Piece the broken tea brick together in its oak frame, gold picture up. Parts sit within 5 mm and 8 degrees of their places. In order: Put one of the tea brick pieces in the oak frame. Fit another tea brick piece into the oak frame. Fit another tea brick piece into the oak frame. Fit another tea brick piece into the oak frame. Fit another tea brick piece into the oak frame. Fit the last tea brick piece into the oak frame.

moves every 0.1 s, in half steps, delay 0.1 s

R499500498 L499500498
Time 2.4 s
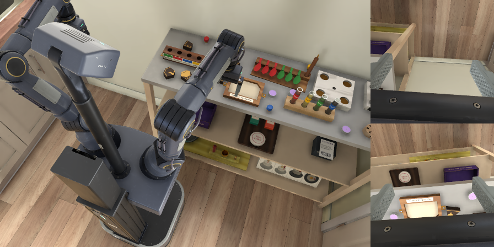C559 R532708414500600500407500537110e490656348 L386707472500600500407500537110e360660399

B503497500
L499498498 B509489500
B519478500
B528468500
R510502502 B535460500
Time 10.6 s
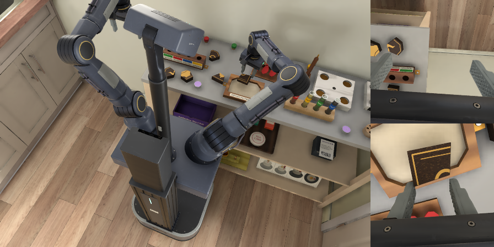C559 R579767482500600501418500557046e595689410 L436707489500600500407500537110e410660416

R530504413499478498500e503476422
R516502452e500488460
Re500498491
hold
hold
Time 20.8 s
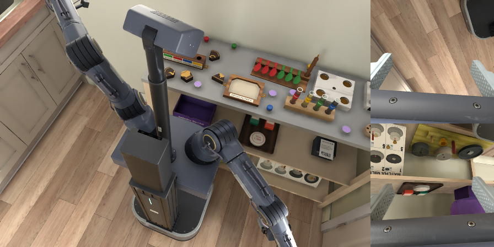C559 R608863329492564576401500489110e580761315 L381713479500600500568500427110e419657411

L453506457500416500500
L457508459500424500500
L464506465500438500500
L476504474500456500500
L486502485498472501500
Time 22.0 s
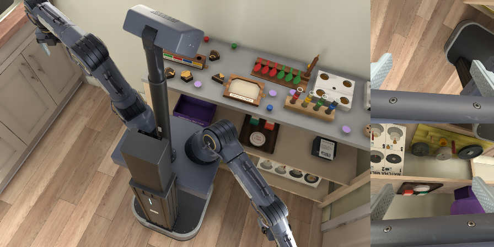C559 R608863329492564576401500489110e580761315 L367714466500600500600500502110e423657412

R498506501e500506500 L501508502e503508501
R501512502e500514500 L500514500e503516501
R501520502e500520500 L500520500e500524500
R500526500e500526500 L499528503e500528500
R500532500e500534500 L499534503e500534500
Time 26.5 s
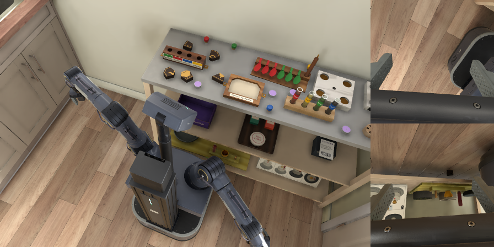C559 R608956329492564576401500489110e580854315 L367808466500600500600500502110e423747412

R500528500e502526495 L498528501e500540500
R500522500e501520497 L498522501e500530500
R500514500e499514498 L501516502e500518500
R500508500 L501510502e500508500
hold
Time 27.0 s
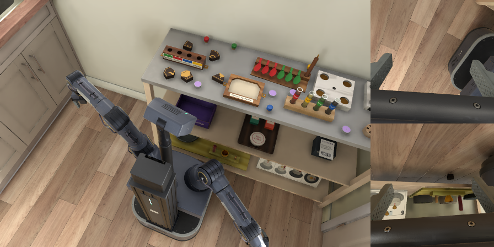C559 R608962329492564576401500489110e580861315 L368814466500600500600500502110e423756412

hold
L498502501
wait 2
B500503500
B500511500
B500525500
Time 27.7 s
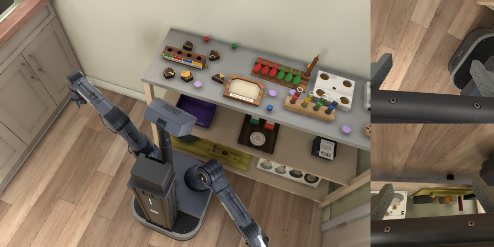C559 R608963329492564576401500489110e579861315 L367814466500600500600500502110e423757412

B500539500
R498496501 B500551501
B500558501
B500563500
B500563500
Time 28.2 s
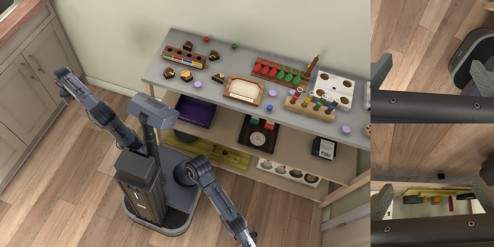C559 R588963337491564576401500489110e560861323 L348814474500600500600500502110e403757420

B500561500
B500554501
B500545500
B500533500
B500520500
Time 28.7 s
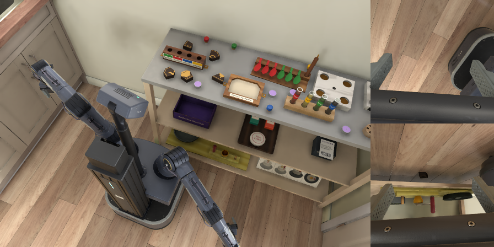C559 R560962348492564576401500489110e532861334 L319815485500600500600500502110e375757431

hold
hold
hold
hold
hold
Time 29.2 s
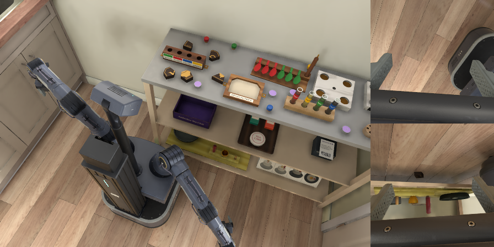C559 R556963350491564576401500489110e528861336 L315814487500600500600500502110e371757432

R500502500 L498502501
R500510500e500512500 L500512500e500512500
R500526500e500526500 L501528502e500528500
R500542500e500542500 L501542502e500540500
R500552500e499554503 L498552501e500544500
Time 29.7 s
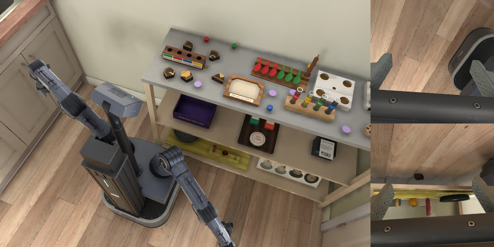C559 R556967350491564576401500489110e528864336 L315818487500600500600500502110e371759432

R499554503e499558503 L498556501e500546500
R500546500e500546500 L500548500e500544500
R500542500e500542500 L501542502e500542500
R500542500e500542500 L500542500e500542500
R500540500e500542500 L498542501e500542500
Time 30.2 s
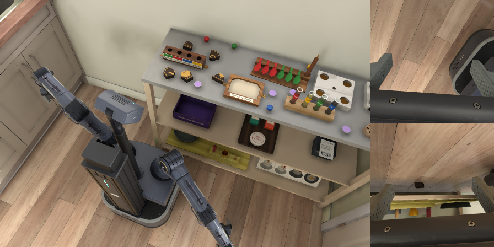C559 R556980350491564576401500489110e527877336 L315832487500600500600500502110e371771432

R500538500e500538500 L498540501e500542500
R500536500e501536497 L499538503e500542500
R500528500e502526495 L501530502e500542500
R500514500 L500514500e500526500
R500502500
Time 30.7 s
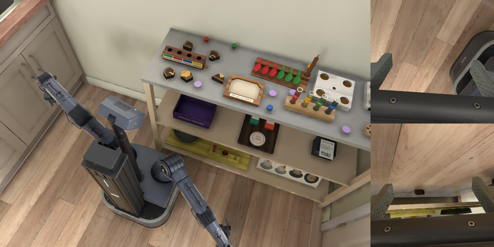C559 R556989350491564576401500489110e528887336 L315841487500600500600500502110e371782432

hold
hold
hold
R500500504500504504465
R502498513503510510500 L499502503
R505496527506518520500
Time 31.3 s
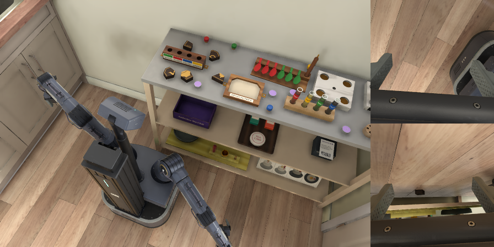C559 R556989350492564576401499490110e528888336 L315841487500600500600500502110e371783432

R506496542507526532500
R510494558509534545500
R511494571512540554500
R512492579513546565500
R510492589514548576500
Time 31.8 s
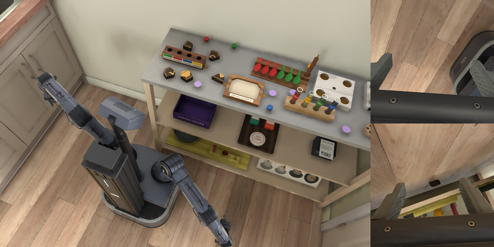C559 R558988362493555583407467514075e531889338 L315841487500600500600500502110e371783432

R509490597517550586500
R509492601519552594500
R507494602518550601500
R505496601519548607500
R502498600518544610500
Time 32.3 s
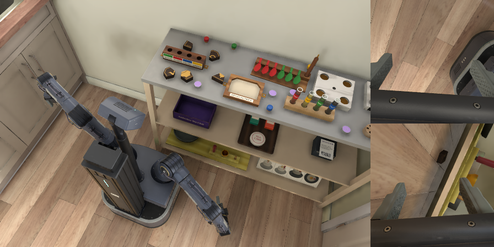C559 R561986388497536593472410534075e537892345 L315841487500600500600500502110e371783432

R499502595518540610500
R499506590520536609500
R498510584520534604500
R495514574518528596500
R493516569517524590500
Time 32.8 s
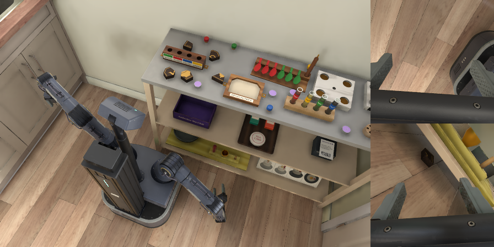C559 R561987412505518598569428510075e541900355 L315841487500600500600500502110e371783432

R493518560515520578500
R493520553511518566500
R493522544509514554500
R495520539508512538500
R496518527505510522500
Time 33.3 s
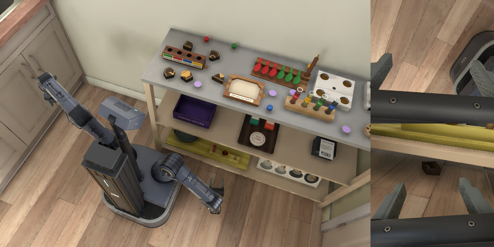C559 R560992428513510599599488489075e541909363 L315841487500600500600500502110e371783432

R496514522502506513500
R497510515503504505500
R498506510501502502500
R499502503
hold
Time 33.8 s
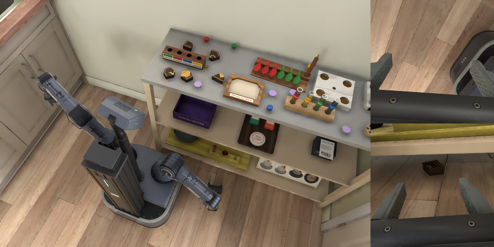C559 R559996433517509598599500483075e540914366 L315841487500600500600500502110e371783432

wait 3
R502500499
hold
R500500500
hold
hold
R501504506498502501500
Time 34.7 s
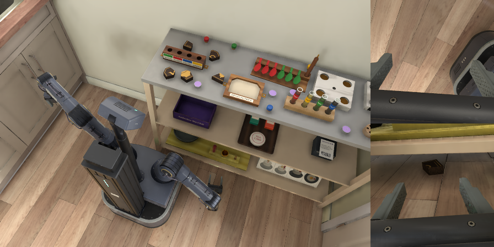C559 R559996433517509598599500483075e540914366 L315841487500600500600500502110e371783432

R502508517496502502500
R503514532494502501500
R503518541489504501500
R504520547487506502500
R505520545487506502500
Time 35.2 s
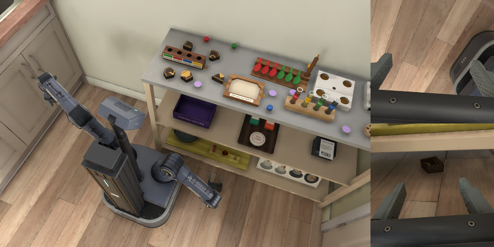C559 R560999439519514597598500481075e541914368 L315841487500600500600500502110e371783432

R503516537492504502500
R501510524494502501500
R501504511
hold
hold
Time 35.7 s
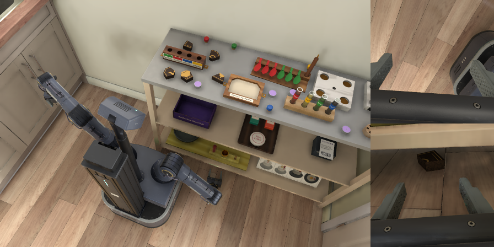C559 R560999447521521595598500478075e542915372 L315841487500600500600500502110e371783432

R500500500
R501500502
R500498509
R502498517
R506502529498502501500
R509504540496502502500
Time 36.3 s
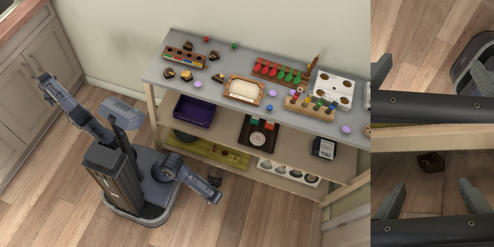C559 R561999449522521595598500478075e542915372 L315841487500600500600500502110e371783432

R509506549496500500500
R512506554496500500500
R512506554
R512502554498500501500
R510502551
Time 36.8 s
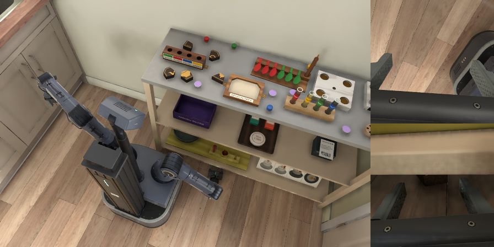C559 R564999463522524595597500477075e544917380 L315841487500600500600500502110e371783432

R509502545498500501500
R508502537
R507500530
R505498522
R505498518
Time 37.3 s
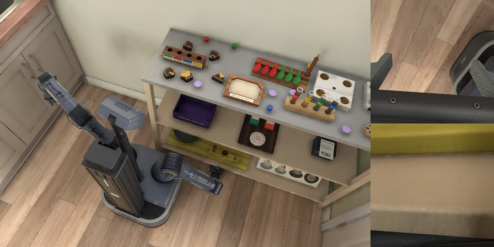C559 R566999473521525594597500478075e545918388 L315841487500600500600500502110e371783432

R504500512
R501500506
hold
R500498500499500498497
hold
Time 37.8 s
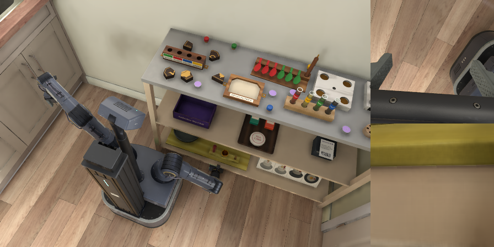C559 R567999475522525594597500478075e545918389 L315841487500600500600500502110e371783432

hold
hold
hold
R500500500500500500497
hold
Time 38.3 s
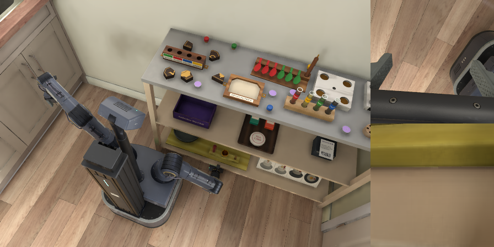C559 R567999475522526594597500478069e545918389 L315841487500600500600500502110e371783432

R500498500500500500497
R500498500
R500498500500500500497
hold
R500500500500500500497
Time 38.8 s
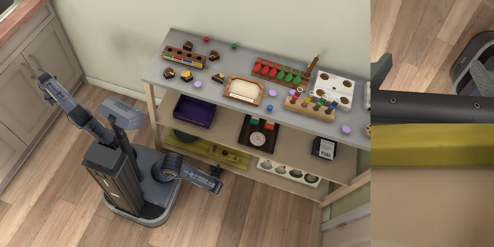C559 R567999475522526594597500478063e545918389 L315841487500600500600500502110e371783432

hold
R500500500500500500497
hold
R500498500500500500497
hold
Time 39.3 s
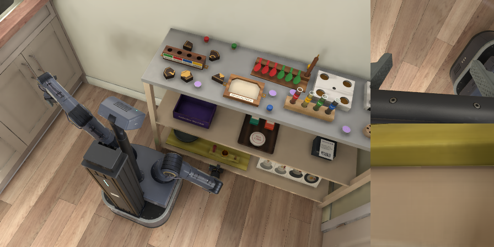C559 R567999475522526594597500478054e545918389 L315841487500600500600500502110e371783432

R500498500500500500497
hold
R500500500500500500497
hold
R500498500500500500497
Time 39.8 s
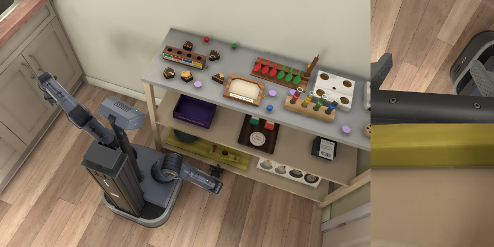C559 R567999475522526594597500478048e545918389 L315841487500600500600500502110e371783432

hold
R500498500500500500497
hold
R500500500500500500497
hold
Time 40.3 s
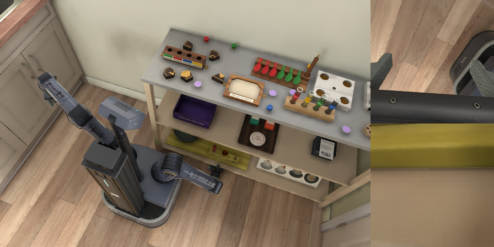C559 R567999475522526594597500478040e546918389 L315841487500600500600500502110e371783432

R500500500500500500497
hold
hold
R497498495
R496498488
R495498473
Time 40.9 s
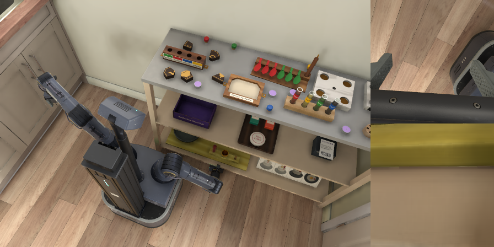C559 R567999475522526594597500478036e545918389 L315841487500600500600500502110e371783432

R493498461
R490498449
R486496438503500501500
R484494429504500500500
R485492427506500499500
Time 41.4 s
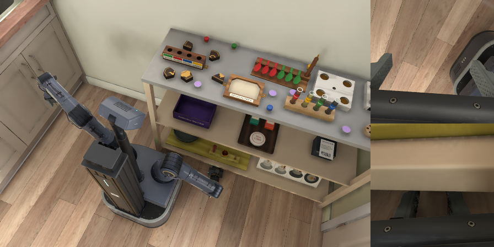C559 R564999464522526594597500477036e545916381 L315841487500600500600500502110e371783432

R484490429508500498500
R486490438508500498500
R489492452
R494494467504500498500
R497496486
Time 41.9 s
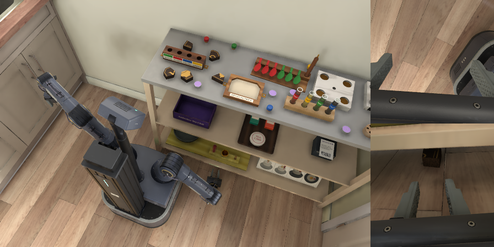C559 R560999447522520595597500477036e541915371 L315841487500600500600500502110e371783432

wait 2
R500498500
hold
R499500503500500500518
R498500510500502500500
R499500521498506501500
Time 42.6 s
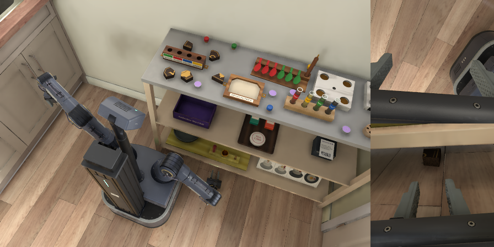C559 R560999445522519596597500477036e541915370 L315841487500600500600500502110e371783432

R499504530498510501500
R500506540498512501500
R502506548498512501500
R506504555496512502500
R510504558496510500500
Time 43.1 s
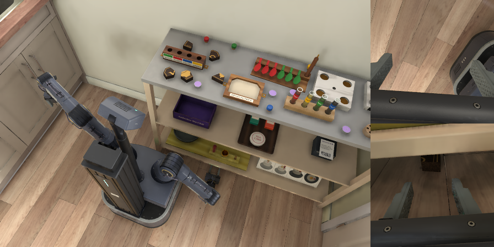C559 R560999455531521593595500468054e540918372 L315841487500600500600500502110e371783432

R512504559497508499500
R515504560500506500500
R517502554
R516500548500502500500
R515498542
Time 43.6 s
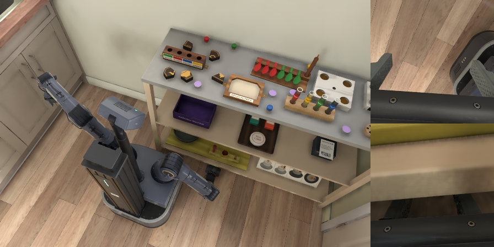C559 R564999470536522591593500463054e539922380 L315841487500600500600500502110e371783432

R513498534
R511500526
R507500519
R504498512
R502498508
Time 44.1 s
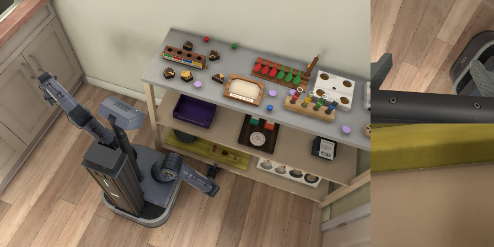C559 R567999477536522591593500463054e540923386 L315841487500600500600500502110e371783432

hold
hold
R502498499500500500486
hold
hold
hold
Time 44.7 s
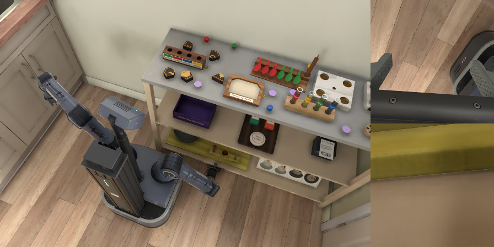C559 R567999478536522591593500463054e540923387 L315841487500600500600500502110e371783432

hold
R500500500500500500497
hold
hold
R497500495
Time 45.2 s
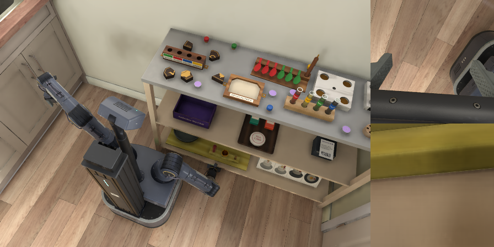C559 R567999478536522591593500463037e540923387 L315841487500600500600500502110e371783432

R494498488
R490498476
R487498466500500500503
R483498453
R477498442502500499500
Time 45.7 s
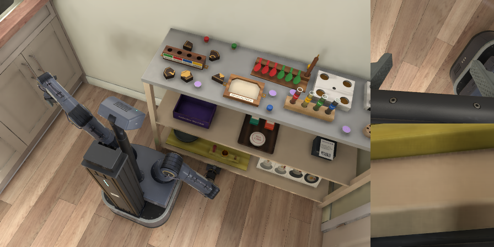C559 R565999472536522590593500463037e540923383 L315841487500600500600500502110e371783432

R473496430504500498500
R470494423505500497500
R471490421508500498500
R469488422510500497500
R472486427510500497500
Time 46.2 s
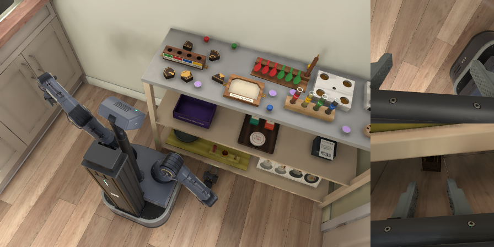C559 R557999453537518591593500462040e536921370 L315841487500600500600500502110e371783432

R474486437509500495500
R483488455507500496500
R490492471505498497500
R494496485
R497500495502500499500
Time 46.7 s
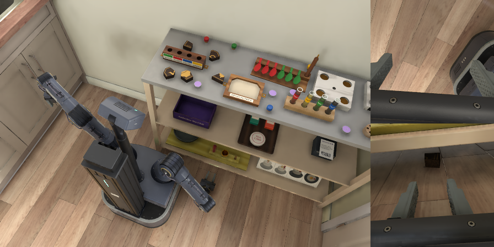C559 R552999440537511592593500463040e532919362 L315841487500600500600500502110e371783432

hold
hold
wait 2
R506488495500500500540
R514476488498500501540
R529454474498500501540
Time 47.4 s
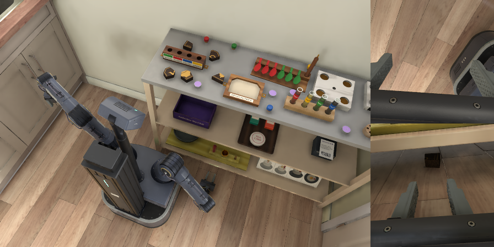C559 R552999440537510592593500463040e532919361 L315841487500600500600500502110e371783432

R540436464498500501540
R549416455498500501540
R553402450498500501500
R555390454498500501500
R549388464498502501500
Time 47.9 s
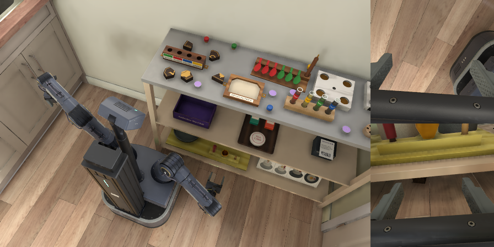C559 R563981430537513592593500462085e539899352 L315841487500600500600500502110e371783432

R545382470498502501500
R541380475498504501500
R541374479
R535378484498504501500
R534372487
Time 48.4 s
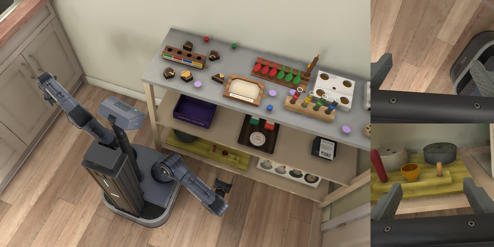C559 R574950422539515591592500460085e543867345 L315841487500600500600500502110e371783432

R529376490498504501500
R525374492500506500500
R520372494500506500500e479368547
R516372496498506501500e477366568
R512368501497506499500e463362582
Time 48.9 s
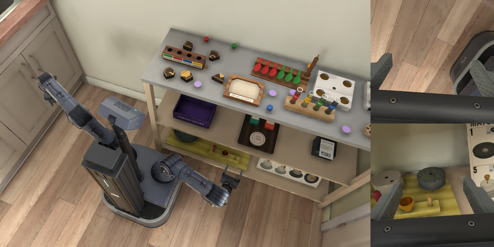C559 R581917419543517588590501456085e539832351 L315841487500600500600500502110e371783432

R505372504498506501500e451378584
R500368509498506501500e436380594
R497372520498508501500
R499376534499510498500
R506398555498510501500
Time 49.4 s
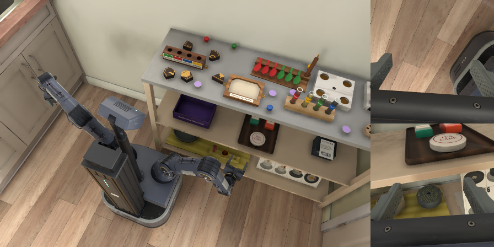C559 R583883421548520585587500451085e525799375 L315841487500600500600500502110e371783432

R511426575498508501500
R522456599498508501500
R530482611498508501500
R531498608498506501500
R526504595498504501500
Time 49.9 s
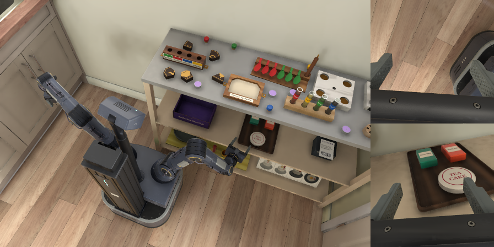C559 R587866442555522581583500444085e512788389 L315841487500600500600500502110e371783432

R518506565498504501500
R513502543
R505502518
R502500504
hold
